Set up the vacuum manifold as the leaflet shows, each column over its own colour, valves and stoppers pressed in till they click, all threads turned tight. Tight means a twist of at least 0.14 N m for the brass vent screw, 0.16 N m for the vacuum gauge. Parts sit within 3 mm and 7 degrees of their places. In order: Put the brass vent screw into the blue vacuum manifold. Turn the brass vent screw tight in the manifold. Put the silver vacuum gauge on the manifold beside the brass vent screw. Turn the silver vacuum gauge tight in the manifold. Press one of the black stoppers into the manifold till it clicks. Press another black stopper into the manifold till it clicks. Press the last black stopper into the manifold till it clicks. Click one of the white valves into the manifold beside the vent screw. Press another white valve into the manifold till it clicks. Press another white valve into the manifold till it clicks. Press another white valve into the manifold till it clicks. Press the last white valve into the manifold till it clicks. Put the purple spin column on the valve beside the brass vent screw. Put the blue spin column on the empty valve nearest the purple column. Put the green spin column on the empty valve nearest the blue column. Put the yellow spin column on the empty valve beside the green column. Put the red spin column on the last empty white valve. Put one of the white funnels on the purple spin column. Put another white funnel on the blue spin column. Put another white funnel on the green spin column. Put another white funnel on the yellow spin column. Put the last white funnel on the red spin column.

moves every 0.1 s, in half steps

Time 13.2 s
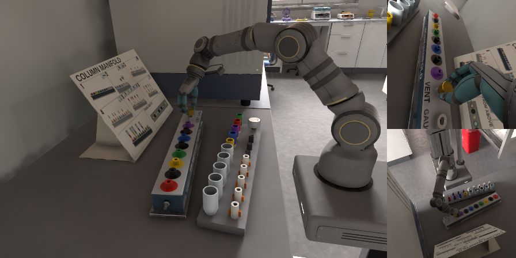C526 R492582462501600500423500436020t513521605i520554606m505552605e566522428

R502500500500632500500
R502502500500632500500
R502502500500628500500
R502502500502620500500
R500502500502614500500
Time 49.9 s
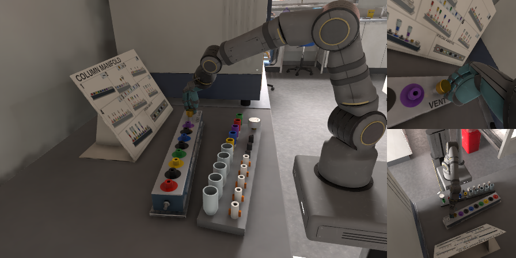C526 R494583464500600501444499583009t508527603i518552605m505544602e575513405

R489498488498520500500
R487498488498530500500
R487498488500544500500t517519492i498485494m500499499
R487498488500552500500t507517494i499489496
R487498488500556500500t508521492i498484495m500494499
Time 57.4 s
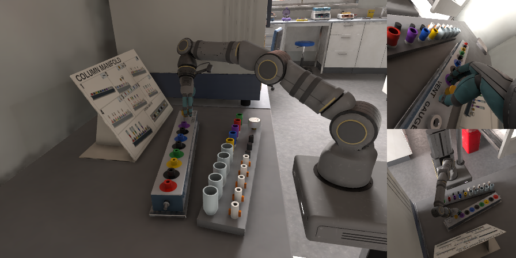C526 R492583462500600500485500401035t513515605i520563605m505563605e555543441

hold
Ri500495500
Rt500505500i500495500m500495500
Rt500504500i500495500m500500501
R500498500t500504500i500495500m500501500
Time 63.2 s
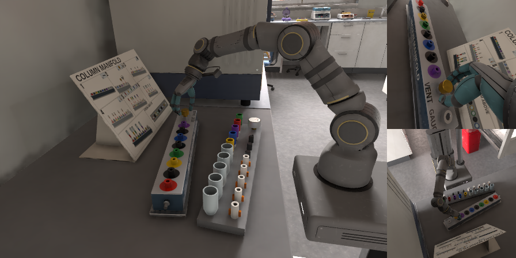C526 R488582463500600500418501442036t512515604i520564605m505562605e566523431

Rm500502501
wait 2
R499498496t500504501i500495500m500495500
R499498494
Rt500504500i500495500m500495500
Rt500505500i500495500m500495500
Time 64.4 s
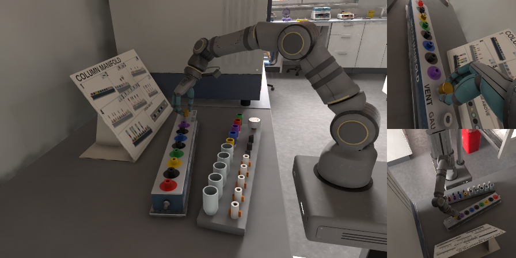C526 R487582462500600501418500442024t512517605i520555606m505553606e566523431

R500500502500530502500t501508499i500496499m500498499
R500500500500542500500t502517496i499491498m500495497
R500500500500546500500t502520494i499490497m500493495
R500498500500546500500m500492496
R500498500500544500500t504521494i498490497m499491496
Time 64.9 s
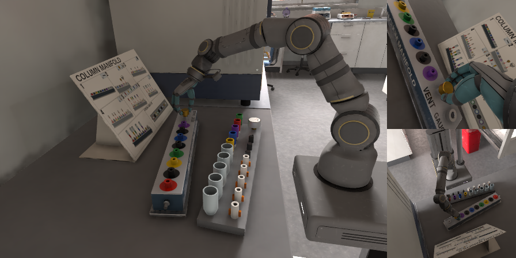C526 R487583463500600501407500464020t510520604i521553605m506552605e570519426

R500498500500530500500t506521494m499490496
Rt508524493i497489497m499489495
R500498500t509524492i497489496
R500498500500502500500
Rt510524492i498488496
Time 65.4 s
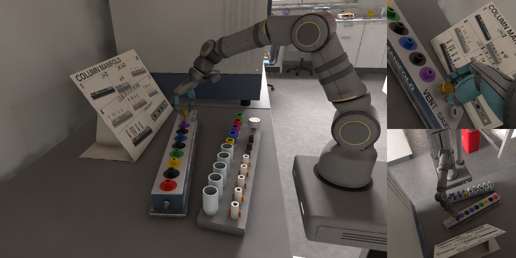C526 R487583463500600500402500480019t508521604i520553605m505552605e572517424

hold
hold
hold
R498498498500510500500t510526491i497486495m500488495
R498498498500522500500t511526490m499488494
R499498496500530500500
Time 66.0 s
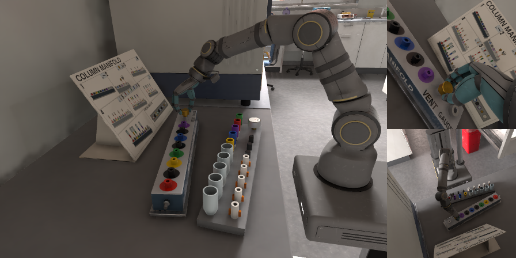C526 R487583463500600500401500487018t508521604i521553605m505550605e572516423

R501498496500532500500t512527490
R499498496500524500500
Rt514526490i497486494m501490495
hold
hold
Rt516527490
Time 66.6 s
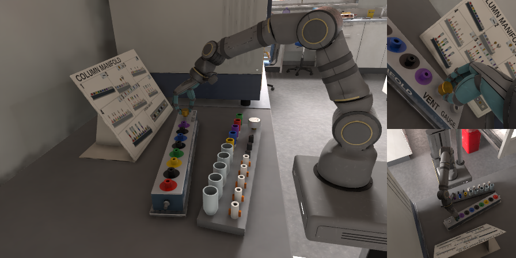C526 R487583463500600501400500500017t507522604i521553605m505550604e574515420

R500498498500500500500
hold
hold
hold
Rt514523492i497487495m499491496
R499498494t506510498i499494498m500496498
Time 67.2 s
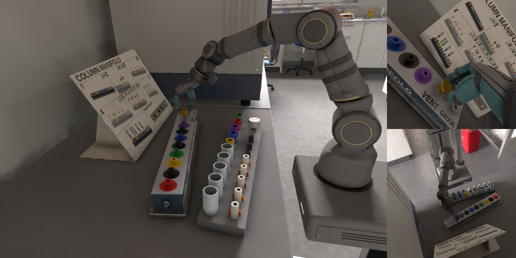C526 R487583464499600501400499499017t509522604i521554605m505549604e574515420

Rt499499500i501500500m500501500
Ri500501500m501503501
Rt500498500i500501500
Rt501498500i500502500m500503500
Rt502497500i500504500m500505500
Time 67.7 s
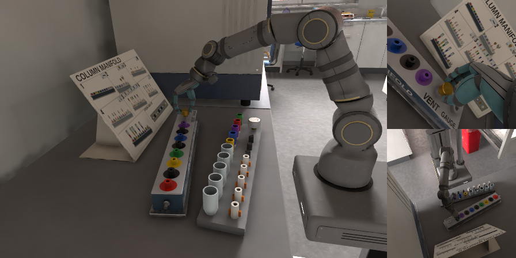C526 R487582463500600501400500500024t507518604i521556605m505553605e574515420

Rt504494500i500508500m500511500
Rt506495500i499507500
Rt505497500m500506500
Rt502501500
R500492502t501498500i500504500m500504500
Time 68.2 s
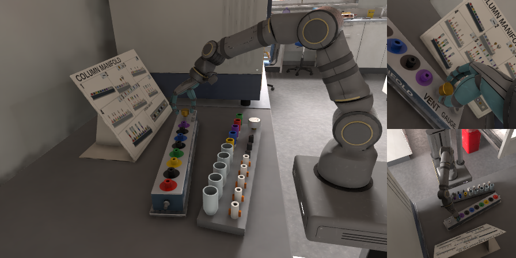C526 R487582463500600501400500500037t513513604i520563605m506563605e574515420

R500478500t500492500i500510500m500510500
R512464500500498500500t500487500i500515500m500515500
R538454499500492500500t500486500i500515500m500515500
R569456497500484500500t500490500
R598468495500476500500
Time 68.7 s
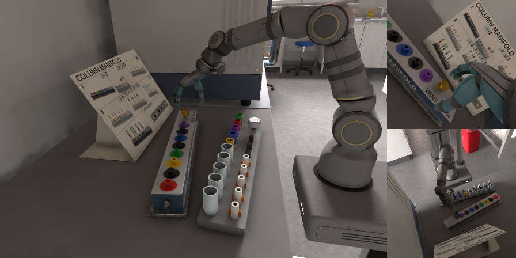C526 R495575462499600501400499494070t513498604i520581605m506581605e579512418

R616484493498472498500
R626498493498470498500
R628506493498470498500
R628514493500468500500
R628520493500468500500
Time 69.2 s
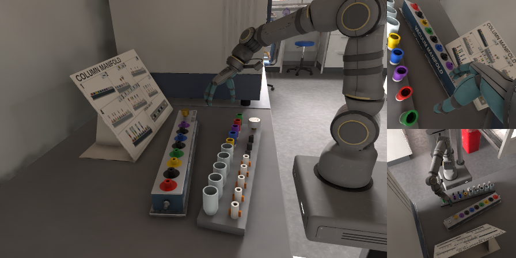C526 R522575461499600501404499472072t512497604i520581605m506581605e593508413

R626526493500468498500
R618528494498472498500
R602530493498474498500
R579530495498480498500
R553528497500486498500
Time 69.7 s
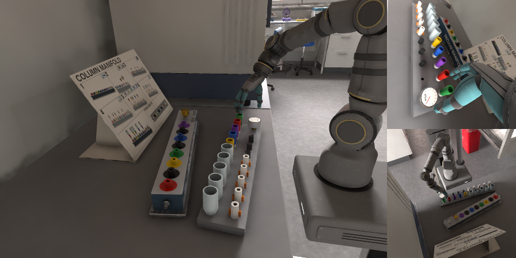C526 R545581459499600500411499454072t513497604i520581605m506581605e601507409

R529520498
hold
R502504500
hold
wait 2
R500516502t500506500i500495500m500495500
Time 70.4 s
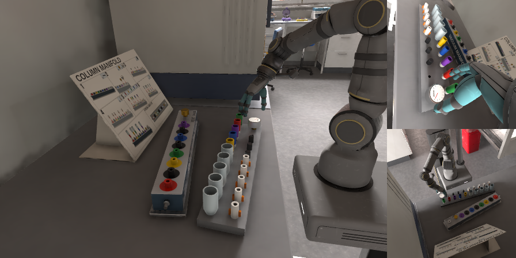C526 R547583459500600501412500452072t513497604i520581605m506581605e602507409

R500534502
R500546502m500495500
R500546502t500505500i500496500m500495500
R498538500t500505500i500495500m500495500
R498528500t500505500m500495500
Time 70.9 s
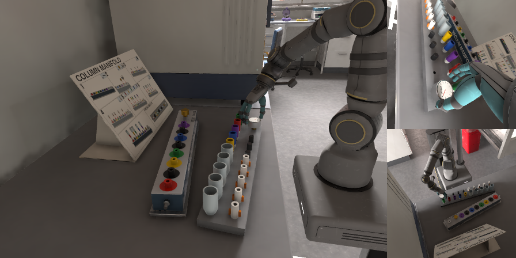C526 R547590459500600500412500452058t513504604i520575605m506575605e599508412

R498516500t500505500i500495500m500495500
R500506502498498500500t500505500i500495500m500495500
R500502502i500495500m500495500
Rt500499500i500495500m500495500
R498500500500500500500i500495500m500495500
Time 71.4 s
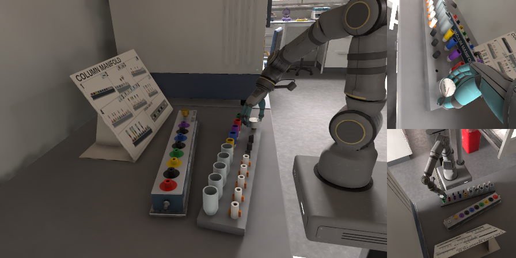C526 R547593459500600500412500452045t513509604i520567605m506567605e597508413

Ri500495500m500495500
Ri500495500m500495500
Ri500494500m500495500
Ri500494500m500495500
Ri500499500m500495500
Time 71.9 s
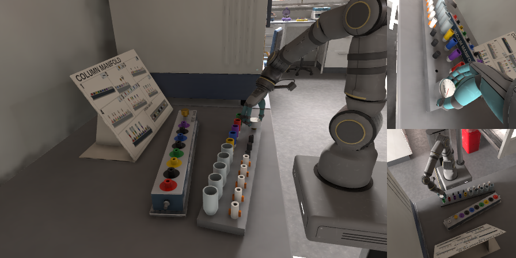C526 R547593459500600500412500452040t512507604i520560606m505559605e597508413

Rm500495500
R500498500t500506500i499497499m500499499
R500486500t501512499i499493498m500497498
R498468500i499494499
R494440503t501512499i499494499m500495498
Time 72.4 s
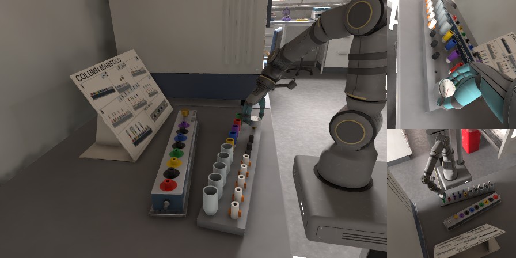C526 R547592459500600500412500452038t513508604i520559605m506558605e598508412

R483418506500498500500t501512499i499493499
R462406511500494500500t501514499i499492498m499494498
R439404518500490500500t501516498i499491498m499493498
R414420525500486500500t501517498
R395440530500484500500
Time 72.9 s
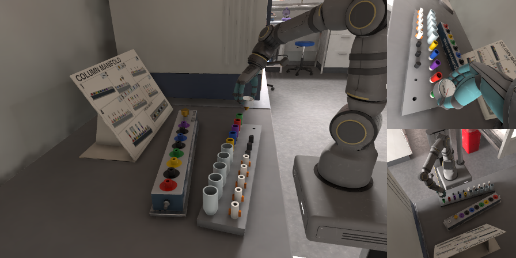C526 R538572462500600500415500447037t512509604i520559605m505557605e597508412

R383464533500482500500i499491498
R376480534500480500500
R374496536500480500500
R374508536500480502500
R376518536500480502500
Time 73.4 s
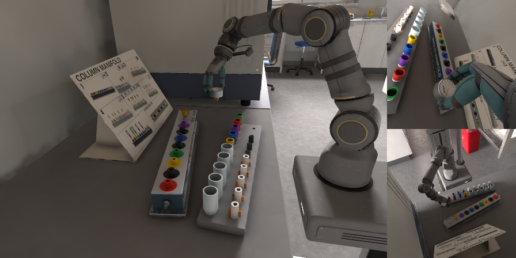C526 R512568469501600500424501436037t512509604i520559605m505557605e577516427

R380526536500482502500
R395532532502484502500
R412536527502486502500
R441532518
R464526511500496502500
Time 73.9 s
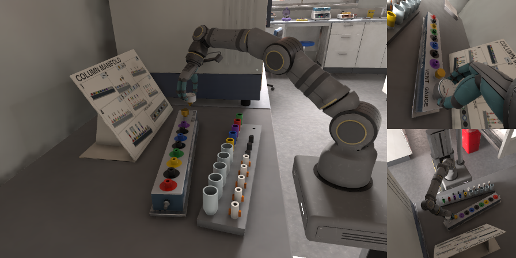C526 R490575475501600500432500427037t512509604i520559605m505557605e560536441

R483514506500498502500
hold
hold
hold
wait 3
R502496500
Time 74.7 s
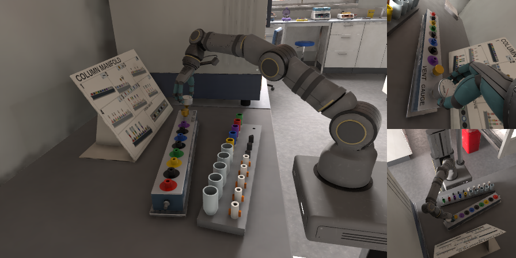C526 R488576476500600500433500426037t512509604i520559605m505557605e558540443

hold
hold
hold
R498504500500500498500
R498508498498500498500
R498512498
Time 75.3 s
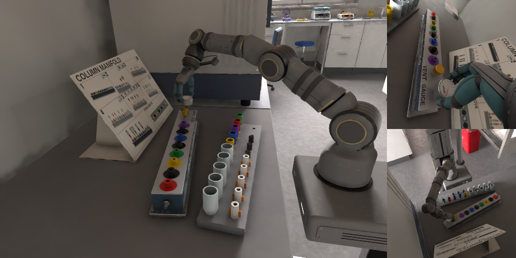C526 R488577476500600500433500426037t512509604i520559605m505557605e558540443

R500514498
R500514500
R500510500
hold
hold
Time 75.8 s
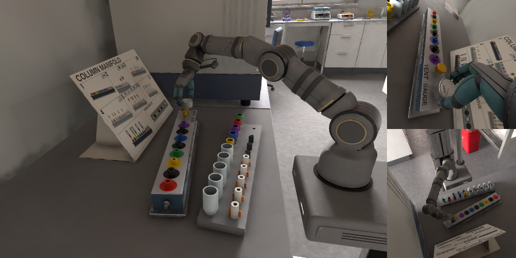C526 R488579476501600499433500426037t512509604i520559605m505558605e558540443

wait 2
R502500500502506502500t500516498
R500500502502538502500
R499500504502576500500
R499500504502608500500
R499500506500620500500
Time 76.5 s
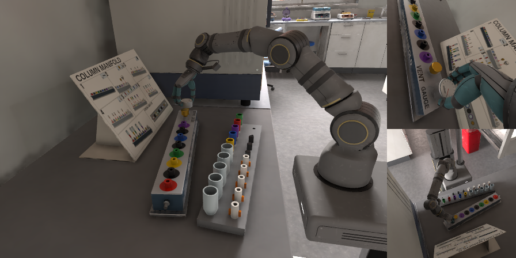C526 R488580476500600500411500455036t511509604i520559605m505557605e563527434

R501500504500604502500
R501500504500576502500t503515498m501495498
R499500504500554500500
R500500502500544500500
R500500502500542500500
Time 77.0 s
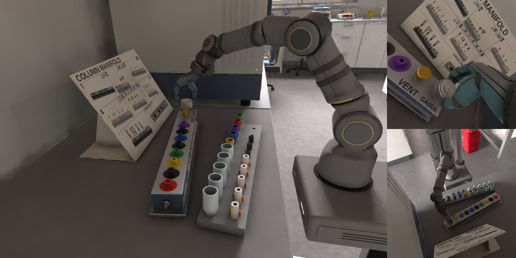C526 R488580477500600500401500513036t510509604i520558605m506558605e569518423

R500500502502544500500e499490466
R502500502500566498500t504515499
R502502502500594498500
R504502503500616500500
R504502503500626500500
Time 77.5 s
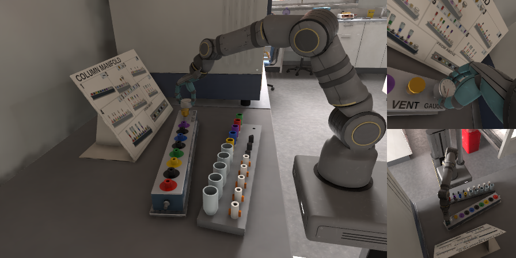C526 R489580478501600499423501563036t511509604i521559605m506558605e567517411

R504500503502628500500e417562410
R504500503502630498500
R502498500504630499500
R502500500502630498500t504516498m499495499
R502500498502624498500
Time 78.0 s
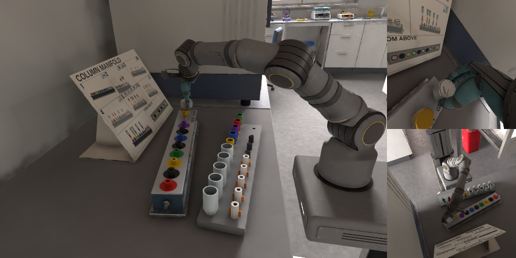C526 R490579478500600499508501600037t510509604i520558605m506558605e549533399

R502500498502616500500
R502502498500594498500t507516498
R502502500500558498500
R500502500498526498500
R500500502498508500500
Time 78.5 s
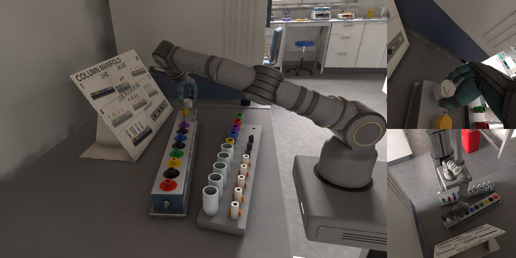C526 R490580477500600501563499578036t510509604i520558605m505558605e541547414

hold
hold
R500500502500500500500
hold
hold
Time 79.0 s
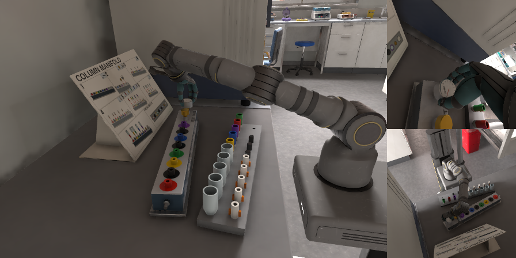C526 R490579477500600501564499577036t511509604i520559606m505558605e541547414

hold
Rt505510500i499494499m500496499
R497502504498500500500t501502500i500499500m500499500
Rt500499500i500501500m500501500
R497502504498494500500t500499500i500501500m500502500
R497502504498464500500t500498500i500502500m500502500
R497500504498430498500t501498500i500503500m500502500
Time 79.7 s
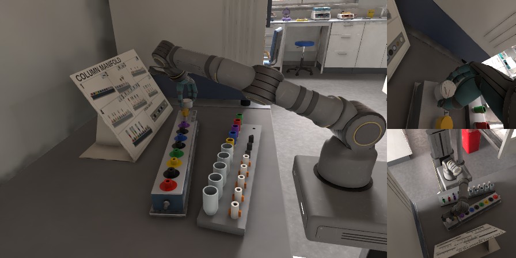C526 R490580478499600501560500580041t510507604i520560606m505561606e541546412

R498500502498400498500t501494500i500509500m500509500
R500500502500384498500t501495500i500510500m500511500
R498502500500374500500t501498500
R496502499500372500500t501502500
R494504499500370500500t501504500
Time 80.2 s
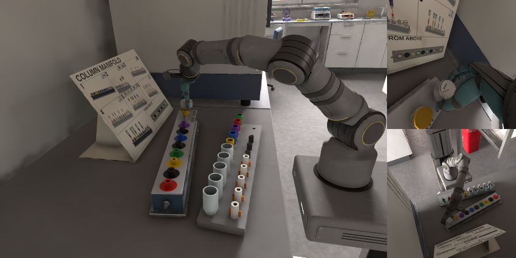C526 R489580478500600499480501598056t512503604i520571606m505571606e554527400

R496502499500372500500t501504500
R496498497502372502500
R496494497502372502500
R496492497501372504500
R496492499500370502500e503518585
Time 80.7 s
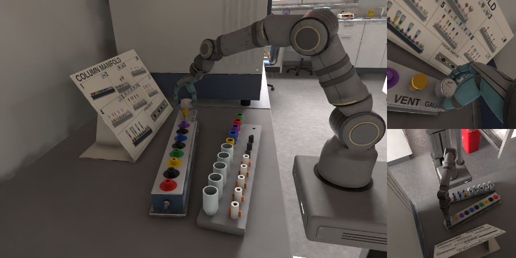C526 R488580477502600500408502540053t513506604i520571606m505572606e569517417

R496494499497370504500e479540584
R496498497498370502500
R498500498496372501500
R500498498496376501500
R504500499496398499500t500501500
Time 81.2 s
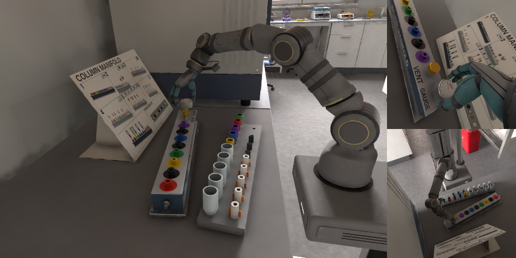C526 R487580476500600501415501447053t513506604i520571606m505572606e562529436

R506502501498436500500
R506502499498472500500
R504500501
hold
hold
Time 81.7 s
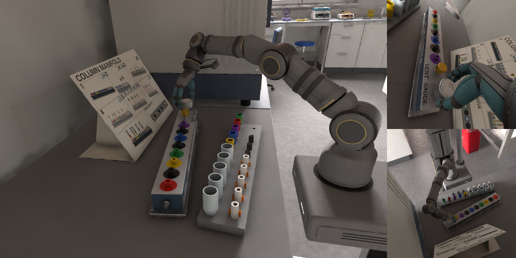C526 R488580476500600500433500426052t513507604i520571606m505572606e558539442

hold
R500500500t500505500i500497499m501495499
hold
Rt500505500i500496500m500495500
Rt500499500i500495500m500495500
Rt500499500i500495500m500495500
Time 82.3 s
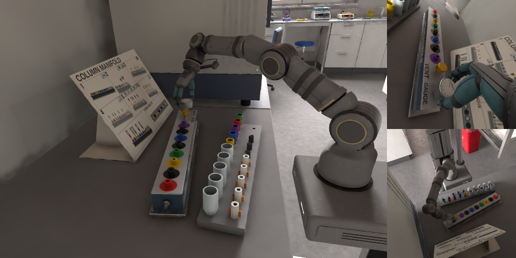C526 R488580476500600500433500426045t513509604i520567605m505566605e558539442

Ri500495500m500495500
Ri500495500m500495500
R500500500500506500500i500495500m500495500
R498500500500540500500i500495500m500495500
R498500502500578500500i500501500m500498500
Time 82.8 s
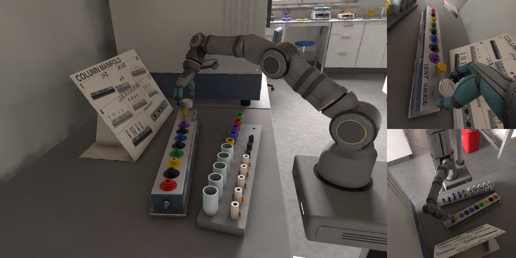C526 R488580476500600500428500431040t513508604i520560605m505559605e559536441

R499498504500608500500t500507500i499499500
R501498504500620500500t502514499i499497499m500498499
R501498504500626500500t503519498i499493498m500495498
R501500504502628500500
R501500504502630500500t504518498i499492499m500492498
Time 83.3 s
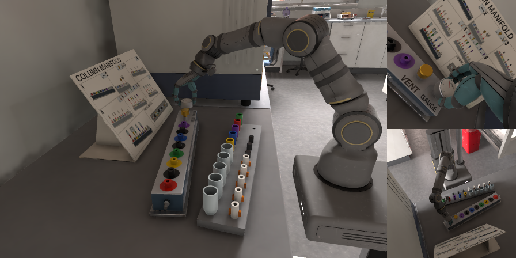C526 R488580477501600500400501501037t511509604i520560605m505559605e568519423

R501500504502630500500e488486408
R502500502500630502500
R502500502502628502500i499491498
R502498502504630501500
R502498502504630499500
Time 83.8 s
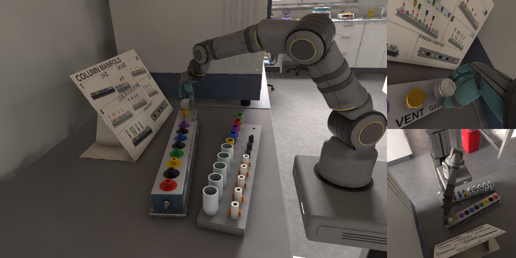C526 R489580478500600498452502588037t512510604i520560605m506558605e561521404

R500498500504630499500
R500498500504630499500
R500498500502624498500
R500498500502618500500
R500500498502596500500
